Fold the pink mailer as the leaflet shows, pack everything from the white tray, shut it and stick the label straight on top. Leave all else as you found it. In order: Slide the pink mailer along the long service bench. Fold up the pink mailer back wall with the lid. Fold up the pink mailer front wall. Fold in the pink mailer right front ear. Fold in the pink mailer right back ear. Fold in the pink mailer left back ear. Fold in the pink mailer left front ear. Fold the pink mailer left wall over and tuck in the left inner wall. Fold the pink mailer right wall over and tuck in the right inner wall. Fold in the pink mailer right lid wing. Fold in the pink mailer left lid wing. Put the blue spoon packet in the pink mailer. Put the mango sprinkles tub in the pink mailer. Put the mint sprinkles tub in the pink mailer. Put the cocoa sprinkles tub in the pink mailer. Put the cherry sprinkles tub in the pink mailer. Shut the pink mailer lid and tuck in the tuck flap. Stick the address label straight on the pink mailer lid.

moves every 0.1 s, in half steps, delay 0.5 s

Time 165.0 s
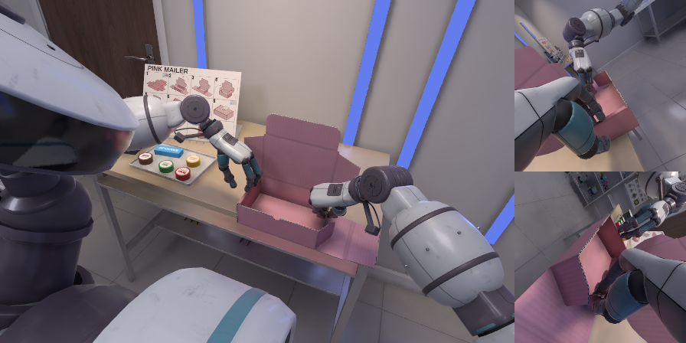C536 R559647408519588544408500540000t522546652i531563654m506565654e607619274 L495639426516598493410518540030t521468653i530417654m506418654e359605413

Ri501501500 Lt500510500i500484501m500487500
Rm500501500 Lt500509500i500480501m500493500
Rt501500500i500501500m500501500 Li500479501m500499500
Rt501498500i500503500m500503500 Li500479501
Rt500493500i500510500m500509500 Li500498500
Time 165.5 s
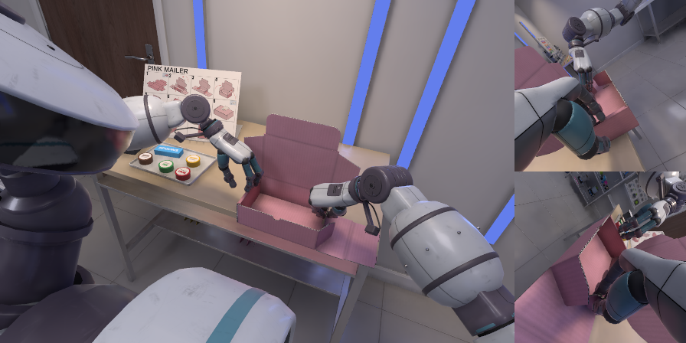C536 R559648408519588544408500540000t522545652i530563654m506565654e607619273 L495639426516598493410517540035t521470653i530416654m505412655e359605413

Rt500489500i499516500m500512500 Li500507500
Rt499488500i499515500m500513500 Li500509500
Rt500489501i499512501m500512501
Rt500489501i499510501m500512501
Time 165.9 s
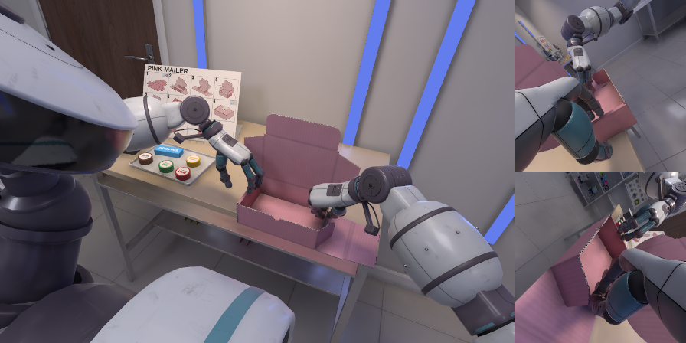C536 R558648408520588543408501540002t522544653i531565654m506566654e607619273 L495642426514599493410516540060t521480653i530399655m505401655e359606413

Rt500489500i500510500m500511500
Rt500489500i500511500m500511500
Rt500489500i500511500m500511500
Rt500489500i500511500m500511500
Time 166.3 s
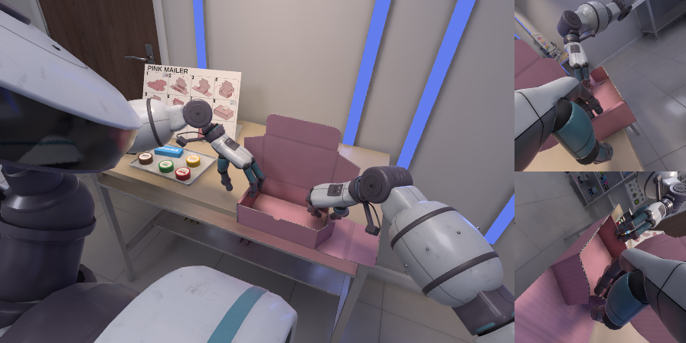C536 R559648409519588543408501540025t522534653i531580654m506579654e607619273 L495642426513599494410514540060t521482653i530400655m505402655e359605413

Rt500490500i500510500m500510500
Rt500494500m500506500
Rt500499500
hold
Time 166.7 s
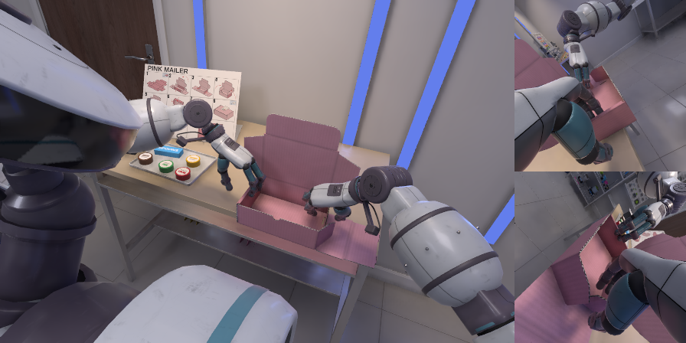C536 R559648409519588543408500540052t521520653i530593655m506593654e607619274 L495643426513599494410514540059t521482653i530402655m505402655e359605413

Rt500502500
hold
hold
hold
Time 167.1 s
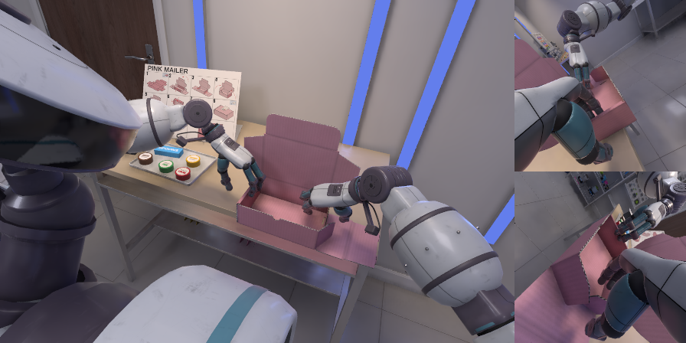C536 R559648409519588543408501540077t521508653i530606655m505606654e607619274 L495643426513599494410514540059t521482653i530402655m505402655e359605413

R500492500 L500494500
R498456498 L500466500
R502416492 L507438497500496502500
R514402474497500504500 L540446484501484506500e528466520
R530414453494500509500e521450468 L576474469504472511500e556468526
R552452435487504524500 L598490463503466513500e578476528
R567486422480508537500 L597500467504466511500e581478525
R572508417476508544500 L572536476505474507500
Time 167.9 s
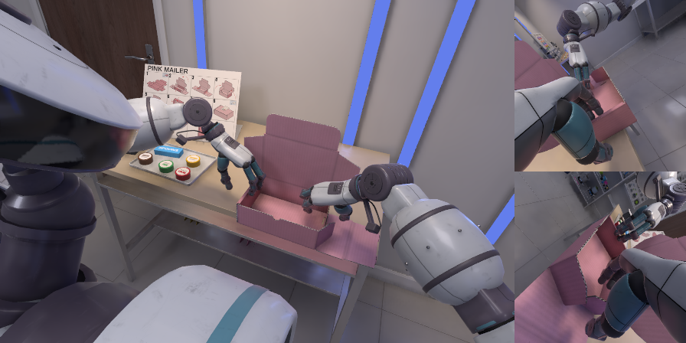C536 R559645409519588543408500540076t521510653i530606655m505606654e607618274 L495640426513599494410514540059t521482653i530402655m505402655e359604413

R572510419475508544500 L544568487504484503500
R570512419475510544500 L519592496
R568516420477510542500 L505596503e504542491
R563538421487506532500e497462424 L502574502
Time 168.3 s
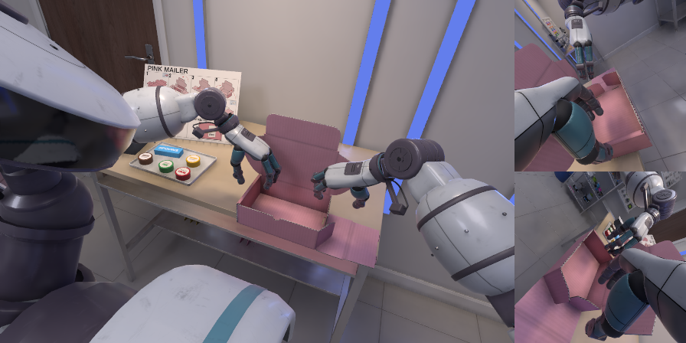C536 R564627399513591539409495542076t521510653i530606655m505606654e611608267 L508632422507600497403507524059t521482653i530402655m505402655e370598418

R555558424501504523500 L502548500502500500500
R551566423509504516500 L500534498
R549568422509504514500 L500532498
R548568426509502516500 L500524500
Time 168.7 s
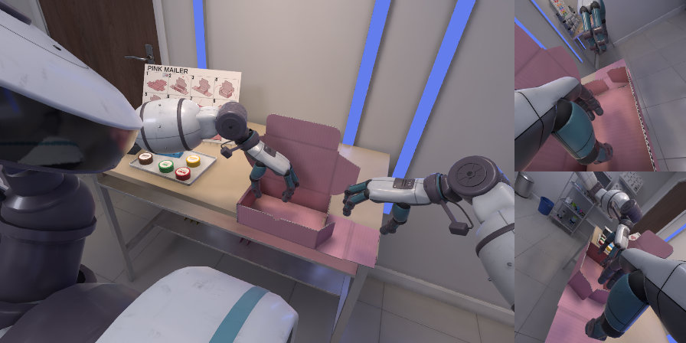C536 R578629381485596523417475550076t521510653i530606655m505606654e612602250 L519644419502600499401503511059t521482653i530402655m505402655e380602420

R546566434509502514500 L500524502
R531544461504502509500 Lt502500501
R513516488
hold
